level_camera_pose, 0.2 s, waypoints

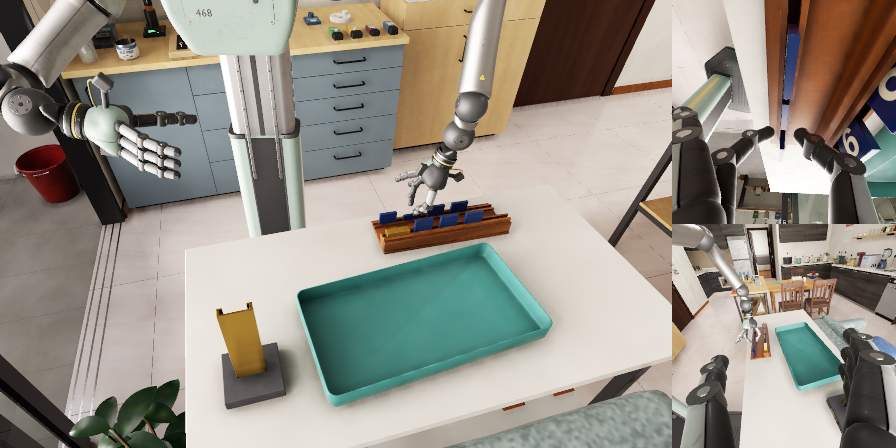R -276 403 642, 96 26 6, 7 -2 -100, 126, tips 0 -75 145, 23 74 147, 0 74 147, -23 74 147. L 220 776 895, -37 93 -8, 21 0 -98, 21, tips 0 20 145, 23 -98 133, 0 -19 146, -23 -102 129. Camera 843, 0 69 73, 100 0 0
R431601411596526506507498400126t500500500i500500500m500500500r500500500 L555694474463593492521500402021t500500500i500500500m500500500r500500500

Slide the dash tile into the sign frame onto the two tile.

L555695474463593491522500402022i500495495
